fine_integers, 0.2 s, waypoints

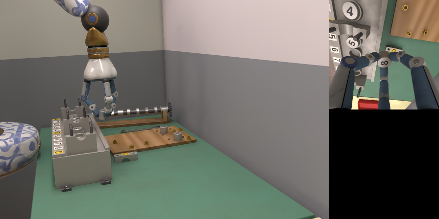R 418 -83 146, 0 -3 -100, 95 -32 1, 23, tips 0 -20 146, 17 9 147, -17 9 146. Base. Camera 306 -1027 353, 29 93 -22, 95 -30 -4
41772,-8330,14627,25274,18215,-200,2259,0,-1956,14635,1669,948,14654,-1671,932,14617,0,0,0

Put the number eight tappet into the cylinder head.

40398,-10260,15334,27302,14265,-387,806,0,-865,14166,228,119,13923,-276,178,13881,0,3,0
